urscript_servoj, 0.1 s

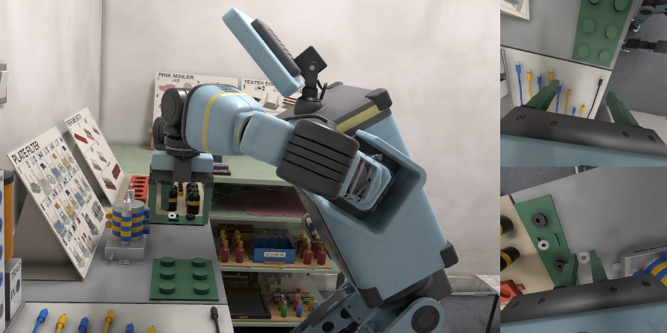R joints 124 43 -89 114 -88 92 -110, 470 -180 75, 0 0 -100, 0 100 0, 23. L joints 150 58 -101 117 -71 95 -32, 441 273 186, 0 0 -100, -100 1 0, 88. Torso joints 335. Base. Camera 467 1206 484, -16 -97 -20, -99 14 9
servoj([2.1560, 0.7572, -1.5541, 1.9832, -1.5362, 1.5979, -1.9149]) # right
rq_move(202) # right
servoj([2.6167, 1.0088, -1.7577, 2.0416, -1.2408, 1.6617, -0.5542]) # left
rq_move(50) # left
set_torso([0.335])
set_base([0.000, 0.000, 0.0000])

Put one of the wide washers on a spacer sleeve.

servoj([2.2071, 0.6036, -1.5410, 1.8600, -1.4872, 1.6240, -1.8820]) # right
rq_move(218) # right
set_base([0.000, 0.000, -0.0001])
